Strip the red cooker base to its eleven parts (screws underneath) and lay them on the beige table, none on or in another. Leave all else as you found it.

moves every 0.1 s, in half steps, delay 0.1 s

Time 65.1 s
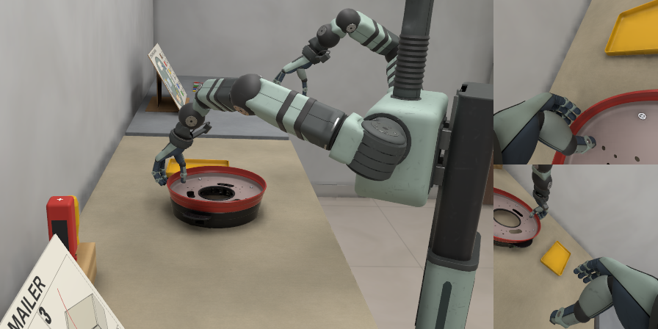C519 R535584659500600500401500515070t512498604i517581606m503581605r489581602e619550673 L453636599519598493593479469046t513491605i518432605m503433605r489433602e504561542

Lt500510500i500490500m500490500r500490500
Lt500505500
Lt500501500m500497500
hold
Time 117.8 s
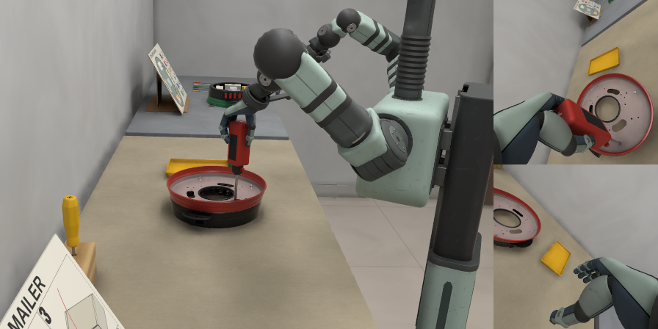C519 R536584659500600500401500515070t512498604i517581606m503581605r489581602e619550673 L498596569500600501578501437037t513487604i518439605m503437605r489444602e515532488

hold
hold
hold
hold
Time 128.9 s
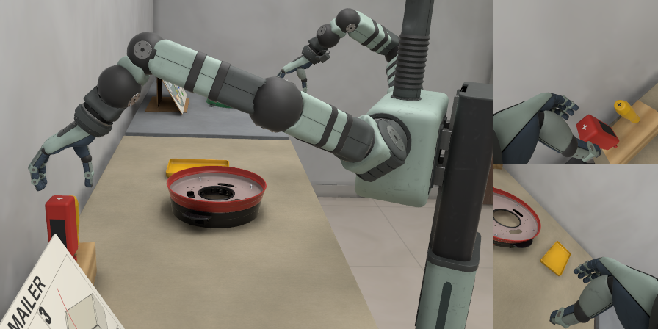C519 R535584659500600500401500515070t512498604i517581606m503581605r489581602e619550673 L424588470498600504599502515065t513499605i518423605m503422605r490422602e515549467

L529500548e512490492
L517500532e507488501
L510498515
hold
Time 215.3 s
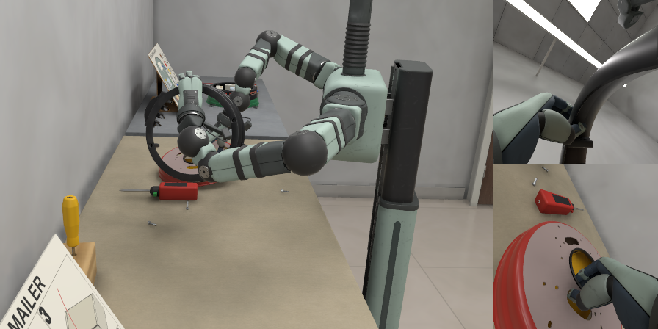C519 R478639658508599510406511468000t513534602i518541605m504538602r490539601e520553715 L467566580479504598501600497000t513465603i517455604m504454603r490456601e533582507

R501454506490500511500t501521491i498483491m500497499e525494530
R497450508492498511500t502523488i497481489m500496498
R496450511492496511500t503526485i498478487m500495497r501496498
R495450509493496512500
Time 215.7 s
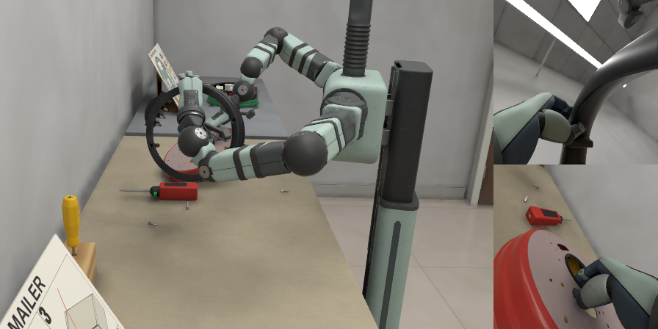C519 R477629660500600502406501467000t512536602i518540605m504538602r490538601e526551722 L467566580479504598501600497000t513465603i517455604m504454603r490456601e533582507

R499460507494498510500t504526485i497478487m500494497
R500470504494498507500
R500484504r500498498 Lt501479489m500503499r500503499
R502494504499500503500
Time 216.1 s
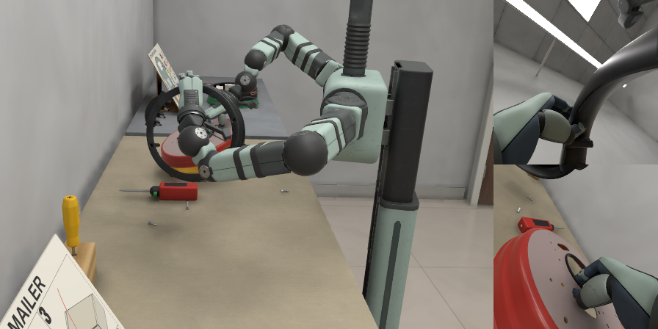C519 R476622661494600498407494465000t513536602i518540605m506538603r491537600e531549727 L467566580479504598501600497000t513465603i517455604m504454603r490457601e533582507

hold
R503498501r500499500
hold
hold
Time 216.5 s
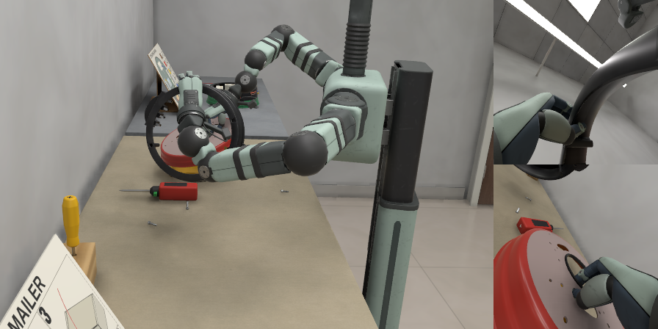C519 R476622661494600498406493465000t513536602i518540605m506538603r491537600e531549727 L467566580479504598501600497000t513465603i517455604m504454604r489457601e533582507

R509494524497494504500r500498499
R517490550496488506500
R523488567497486508500
R525488570495486509500 L504496505
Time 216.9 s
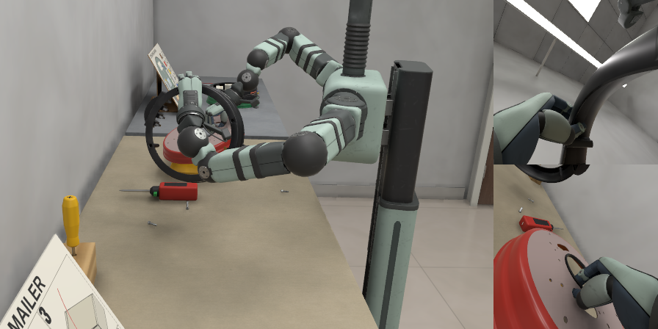C519 R478621667491600496409490460000t513536602i518540605m506538603r490537600e537552734 L467566580479504598501600497000t513465603i517455604m504454604r489457601e533582507

R526488569495484509500
R525490568496482506500
R527492567496482506500i497477487
R533494569498482505500
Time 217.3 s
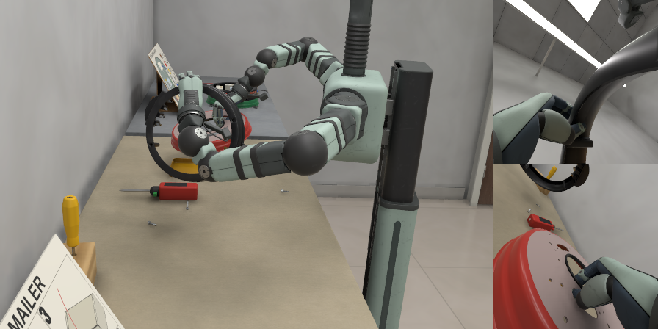C519 R483619683487599492415485449000t513536602i518540605m506538603r490537600e555561747 L467566581479504598501600496000t513465603i517455604m504454604r489457601e533582507

R539494568498482505500i497477486
R542496564497482504500t503527484m499494496
R543500564498480501500
R543502564500480500500
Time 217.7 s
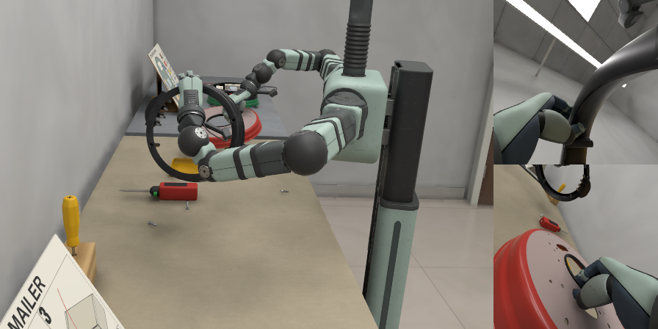C519 R492619697485598488424481438000t512536602i518539605m504537602r490537600e574572753 L467566581479504598501600496000t513465603i517455604m504454604r489457601e533582507

R545502563501480502500t505527485
R545500563499480503500
R545500563498480501500
R545500563500480500500
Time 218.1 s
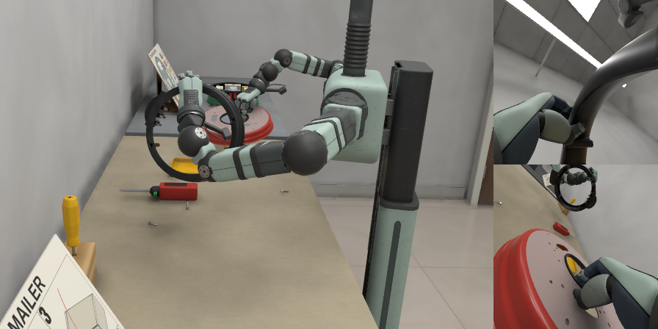C519 R501620711486598485434480428000t512536602i518539604m503536602r490537600e586581753 L467566581479504598501600496000t513465603i517455604m504454604r489457601e533582507

R545500563500480500500
R544502561500480500500 Lt502479490r501504498
R541510558500482500500
R536520552500484500500i497477486
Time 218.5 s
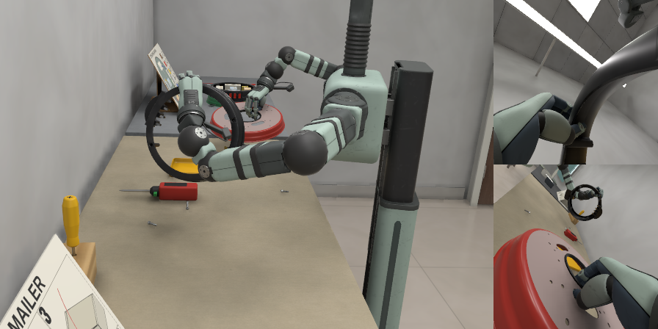C519 R511621724488598482446479419000t512536602i518539604m503536602r490537600e591585753 L467566581479504598501600496000t513465603i517455604m504454604r489457601e533582507

R528530540502490499500
R519540526502494499500t506526485
R513546518m501495498e504496500
R508546512
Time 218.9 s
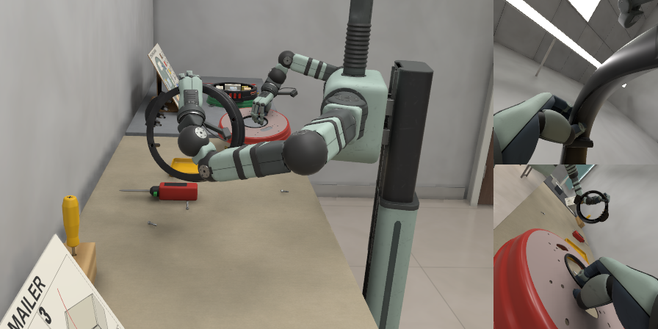C519 R516629732489598482452479415000t512536602i518540605m503536602r490537600e592586752 L467566581479504598501600496000t513465603i517455604m504454604r489457601e533582507

R506542508504500498500
R504536505505500497500
R503528501507500497500m500495496
R504522498511500495500
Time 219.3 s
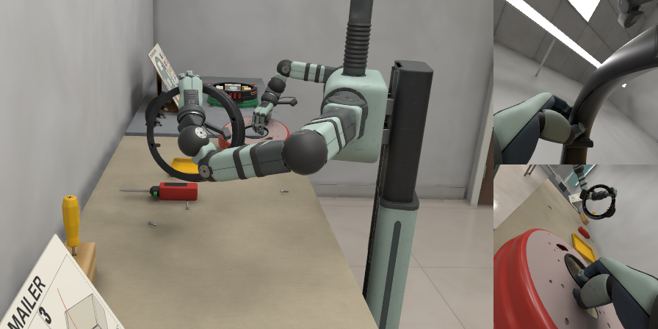C519 R517638734491598485452482414000t513536602i518540605m504536603r490537600e592585752 L467566581479504598501600496000t513465603i517455604m504454604r489457601e533582507

R503522496513500494500
R501522497513502494500m500495497
R499520498511502495500r500499500
R501518497511500495500
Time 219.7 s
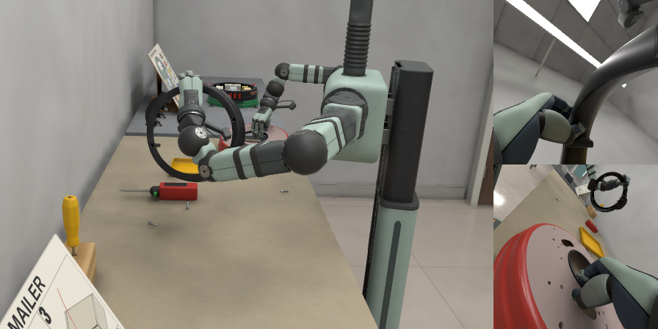C519 R518644734496600493450492414000t513536602i518540605m504535602r490537600e591585753 L467566581479504598501600496000t513465603i517455604m504454604r489457601e533582507

R503510496t505526486i497476485
R502502499r501498499
R502498499
hold
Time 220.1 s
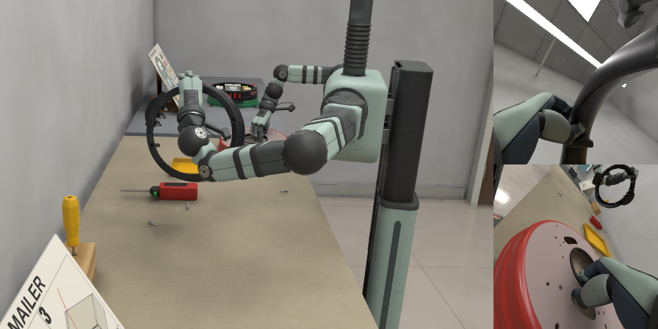C519 R517646734498600497450496413000t513536602i518540605m504535602r490537600e590584753 L467566581479504598501600496000t513465603i517455604m504454604r489457601e533582507

hold
hold
R502502499505500497500
R501506497511500495500r500499499
R501506497513500494500
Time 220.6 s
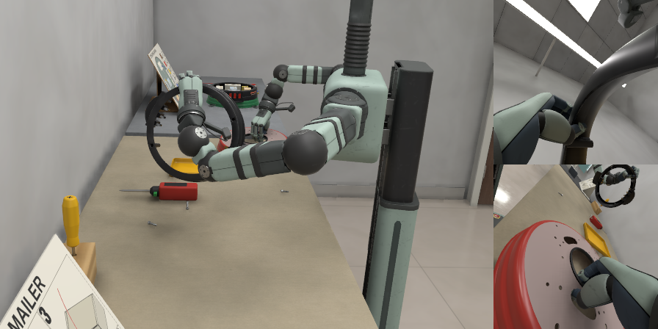C519 R517647734499600499450499413000t513536602i518540605m504535602r491537600e589584753 L467566581479504598501600496000t513465603i517455604m504454604r489457601e533582507

R501504497509500496500
R502500499505498497500r499500500
R502498499
R502498499500500500500
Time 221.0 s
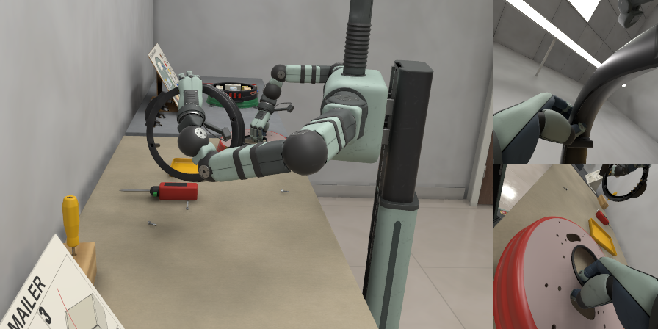C519 R517648734502600505451505413000t513536602i518540605m504535602r491537600e588583753 L467566581479504598501600496000t513465603i517455604m504454604r489457601e533582507

hold
Rt504520490i497481489m500496498
Rt501507497i499493497m500499499
Rt500499500i500501500m500501500r500501500
hold
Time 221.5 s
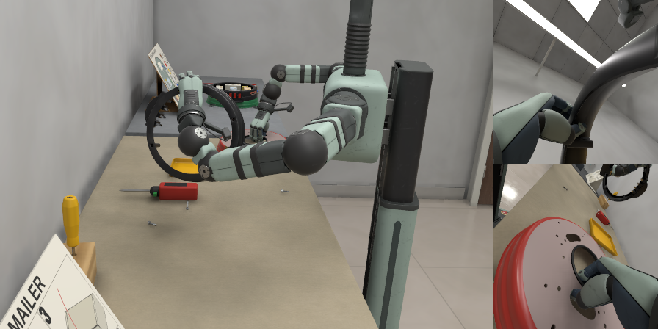C519 R517648734502600505451505413000t513536602i518541605m504535602r490537600e588583753 L467566581479504598501600496000t513465603i517455604m504454604r489457601e533582507

R502498499m500501500r500501500
Rt499500500i500500499m500501500r500501500
Rt499497500i500502500m500503500r500503500
Rt499491501i500508500m500510501r499509500
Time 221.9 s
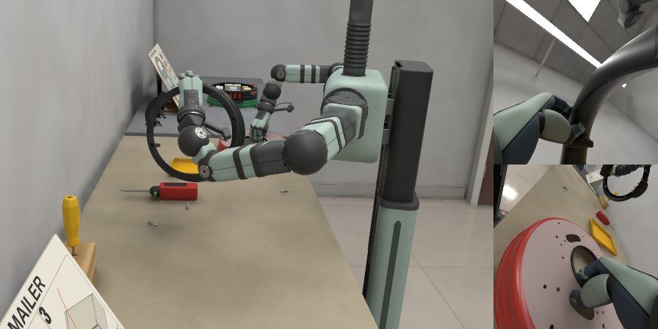C519 R517648734502600505451505413000t513534603i518543605m504537602r489539600e588583753 L467566581479504598501600496000t513465603i517455604m504454604r489457601e533582507

Rt499484501i500512500m500512501r500516501
Rt499479501i500514500m500517502r500521500
Rt500485501i500512500m499516502r501517501
Rt500494501r501508501
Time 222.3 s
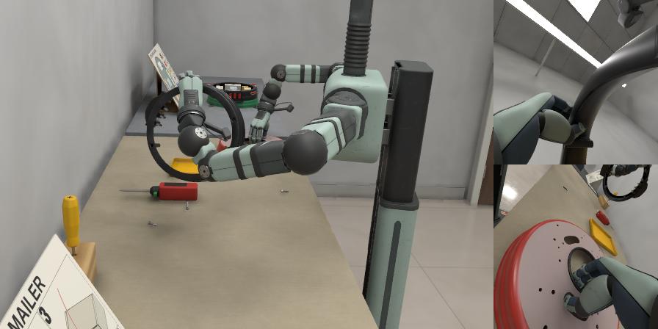C519 R517648734502600505451505413022t512518604i518555605m504551604r489557601e588583753 L467566581479504598501600496000t513465603i517455604m504454604r489457601e533582507

Rt501498501r500501501
hold
hold
R503498501
R503496501
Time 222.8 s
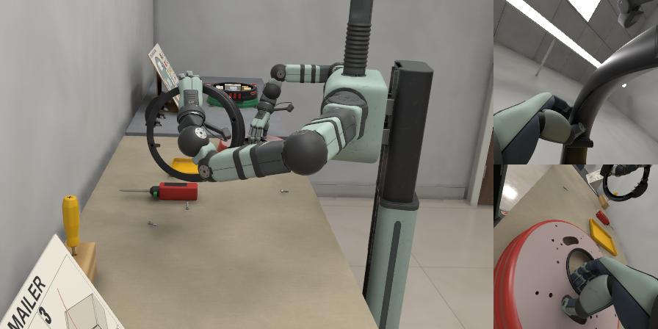C519 R517647734502600505451506413032t512516605i518560605m503560605r489561602e588583753 L467566581479504598501600496000t513465603i517455604m504454604r489457601e533582507

R503494501
R504492503
R504492503
R503490501t500501499
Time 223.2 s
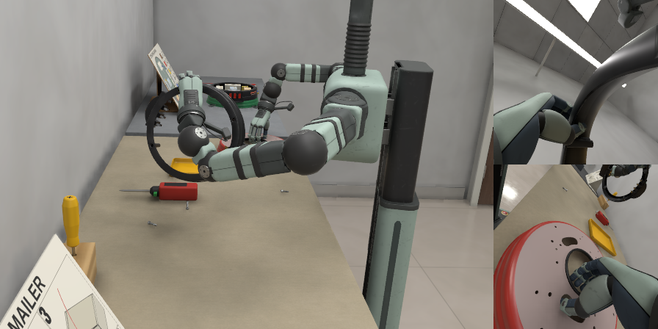C519 R518646734502600505451505413033t513515605i518560605m503560605r489561602e588583753 L467566581479504598501600496000t513465603i517455604m504454604r489457601e533582507

R504488503
R505488502t500502499
R505488502t500502500
R503486501
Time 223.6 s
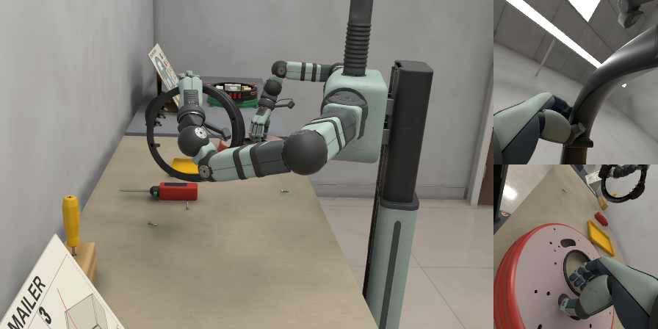C519 R518644735502600505451505413031t513516604i518560605m503560605r489561602e588583753 L467566581479504598501600496000t513465603i517455604m504454604r489457601e533582507

R501482502
R502480499
R502476499
R504470498
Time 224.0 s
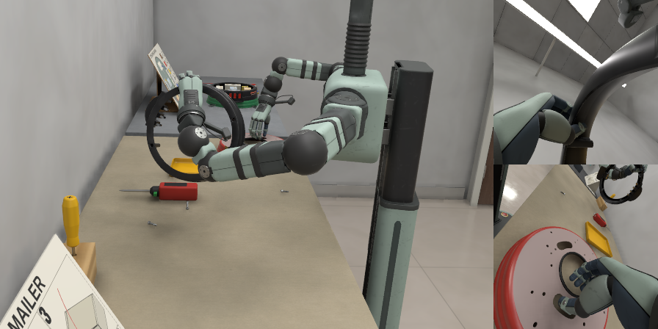C519 R518640735502600505451505413030t513518604i518560605m503560605r489561602e588583753 L467566581479504598501600496000t513465603i517455604m504454604r489457601e533582507

R502462499
R502462499
R502476499
hold
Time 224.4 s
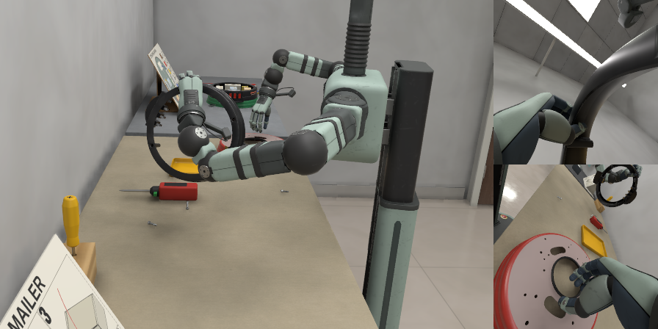C519 R518633735502600505451505413030t513518604i518560605m503560605r489561602e588582753 L467566581479504598501600496000t513465603i517455604m504454604r489457601e533582507

hold
R503500501
R502494499t500498500i499503500m500503500r500502500 L502498504
R498472492t500494500i499506500m500507500r500506500 L501498521500498500500
R494452487t500491500i500509500m500509500r500509500 L503498539
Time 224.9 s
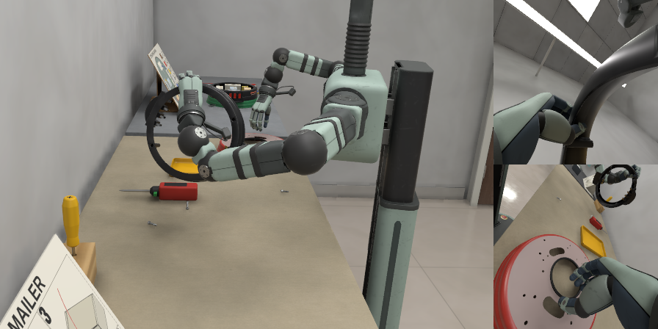C519 R518631735502600505451505413032t513517604i518562605m503561605r489562602e587581753 L467566582478504598501600496000t513465603i517455604m504454604r489457601e533582507

R495458489i500507500 L502498532500498500500
R496472491 L502498519
R498482492 L503498512498498501500
R500490496 L504498509
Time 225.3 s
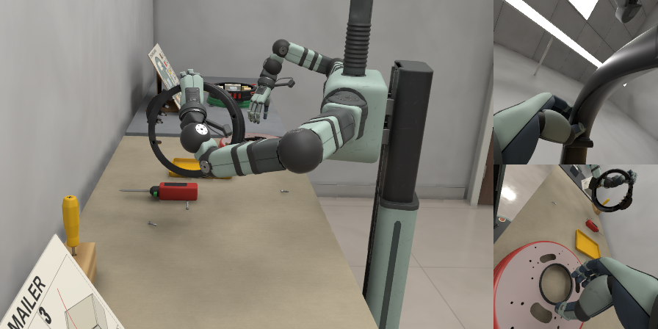C519 R516623732502600505451505413048t513509604i518569605m503569605r489570602e585579753 L467566588477504597501600496000t513465603i517455604m504454604r489457601e531582508

R501494497 L502498510
L502498510
L502498510
L502498510
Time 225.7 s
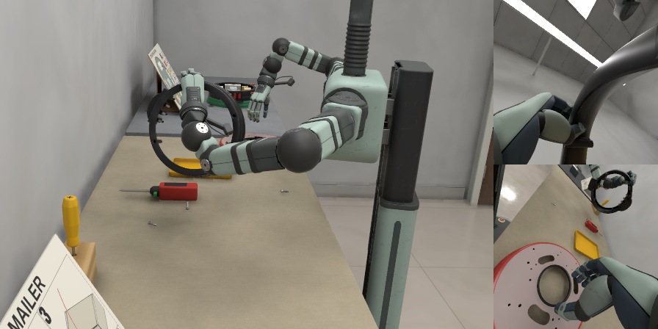C519 R516623732502600505451505413048t513509604i518570605m503569605r489570602e585578753 L467566590477504597501600496000t513465603i517455604m504454604r489457601e530581508

L502498510500498500500
L502498510
hold
hold
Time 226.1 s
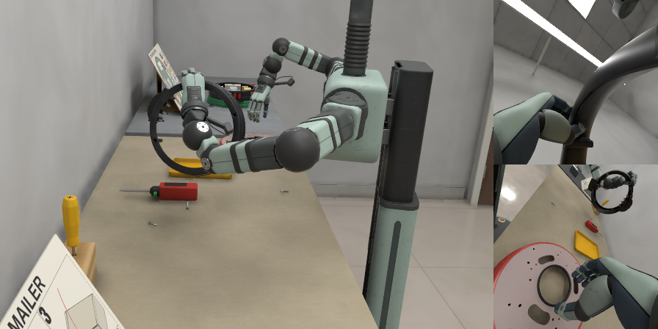C519 R516623732502600505451505413048t513509604i518570605m503569605r489570602e585578753 L467566593476504597501600496000t513465603i517455604m504454604r489457601e529581509

hold
hold
hold
hold
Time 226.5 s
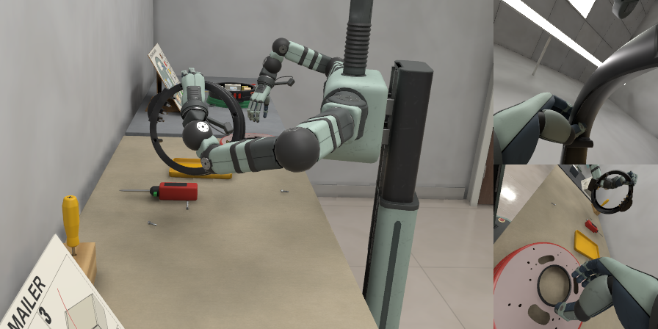C519 R516623732502600505451505413048t513509604i518570605m503569605r489570602e585578753 L467566592476504597501600496000t513465603i517455604m504454604r489457601e529581509

L503498496
hold
hold
R498498496498500501500 L502498504
R482494482493496503500 L501498521
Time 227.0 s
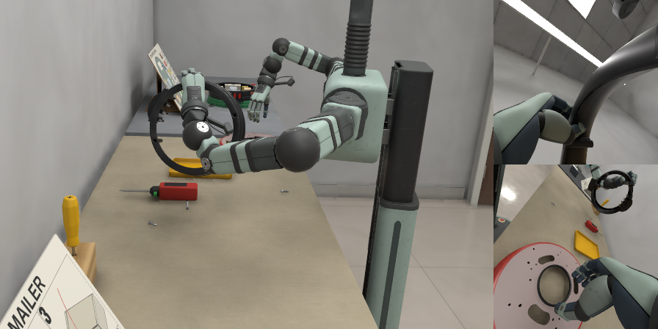C519 R516623732502600504451505413048t513509604i518570605m503569605r489570602e585578753 L467566592476504597501600496000t513465603i517455604m504454604r489457601e529581508

R463486464486492507500 L502496541500498500500
R445478449477490511500 L501496553500496500500
R434472441471488514500 L502498555500494500500
R434466436469488515500 L502498555
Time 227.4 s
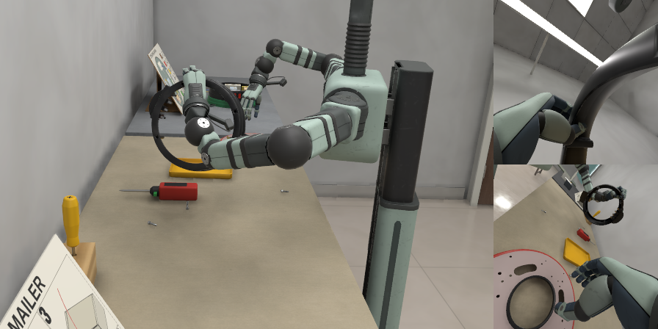C519 R506619723496600491456490411048t513509604i518570605m503570605r489570602e580575754 L466566602474503596501600497000t513465603i517455604m504454604r489457601e525581511

R437458433467488514500 L502498556500496500500
R443450432467488514500 L502498556500496500500m499504498r501504498
R450442433467490514500 L503498554498496501500
R462432434466490512500 L503498554498496501500
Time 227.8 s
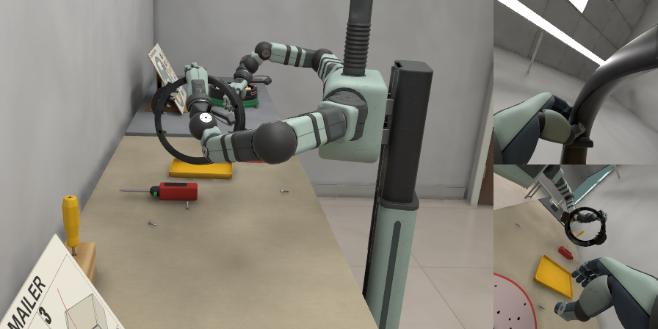C519 R491610708488594467467465412048t513509604i518570605m503570605r489570602e571571753 L466566614471503596501600497000t513465603i517455604m504455604r489457601e518580516

R469426435466490512500 L503496554501496502500m500502499
R472424436466492512500 L502496555501496502500
R473426438468492511500 L501498553500496500500
R474430441469492510500 L501498544500496500500
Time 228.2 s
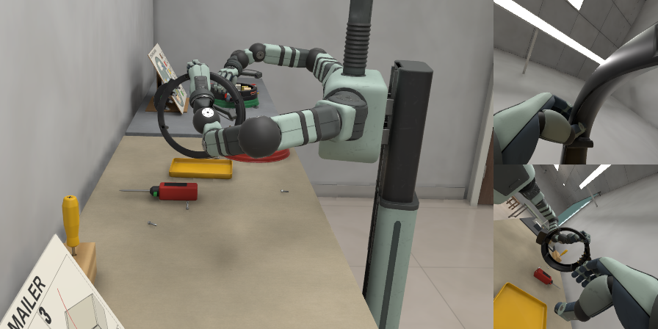C519 R482591691484579441478439424048t513509604i518570605m503570605r489570602e563571751 L465566628468503595501600497000t513465603i517455604m503454604r490457601e508580525

R477436447471492509500 L502498532e479508521
R485452459478494506500
R492470473486498504500 L503498501
R498484487493500503500 L505496497
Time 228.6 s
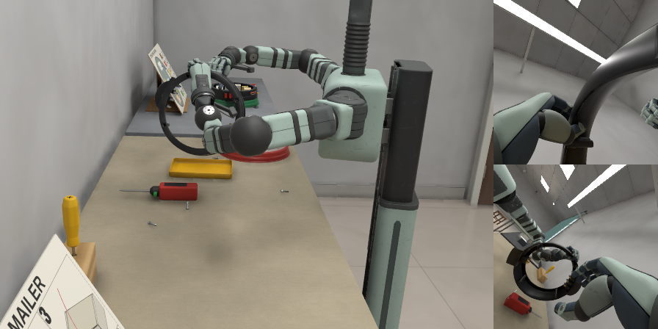C519 R478581683483569429484427433048t513509604i518570605m503570605r489570602e558571750 L465566632467503594501600497000t513465603i517455604m503454604r490457601e506581528

Re492510497
hold
R502500499
hold
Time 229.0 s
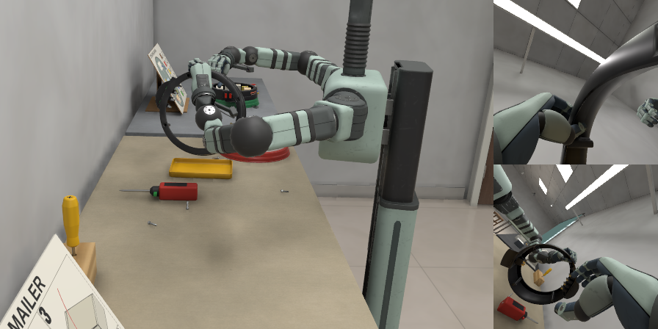C519 R477580682482567428485426435048t513509604i518570605m503570605r489570602e557573750 L466566633467503594501600497000t513465603i517455604m503454604r490457601e506581527

B498505502
B495513504
B492523507
B488532510
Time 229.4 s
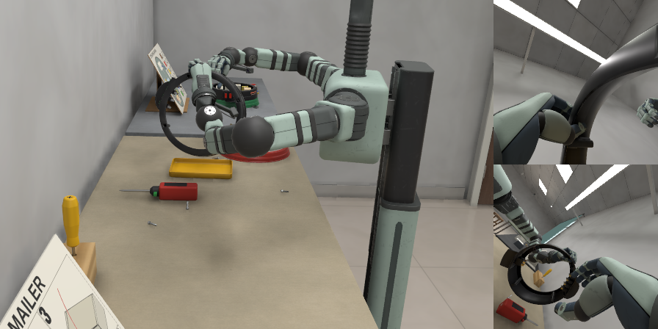C519 R478580678483567427485425435048t513509604i518570605m503570605r489570602e557573747 L466566629466503594501600497000t513465603i517455604m503454604r490457601e507581524

B485540513
B482547515
B480553517
B478557518
